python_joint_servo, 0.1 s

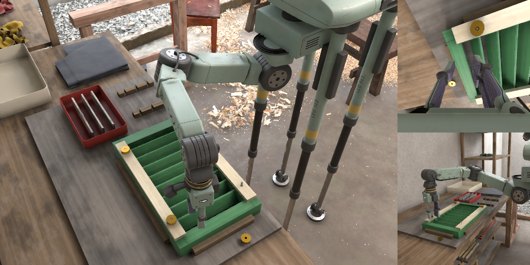R joints 15 108 -87 87 -73 94 93, 700 282 124, 0 0 -100, -33 -94 0, 38. Torso joints 587. Base. Camera 1007 747 981, -39 -59 -71, -83 56 0
arm.servo_j([0.253, 1.877, -1.517, 1.521, -1.271, 1.639, 1.625])
arm.gripper.move(0.038)
torso.move(0.587)
base.move(0.000, 0.000, 0.000)

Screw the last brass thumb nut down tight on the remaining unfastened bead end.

arm.servo_j([0.203, 1.853, -1.483, 1.557, -1.283, 1.667, 1.256])
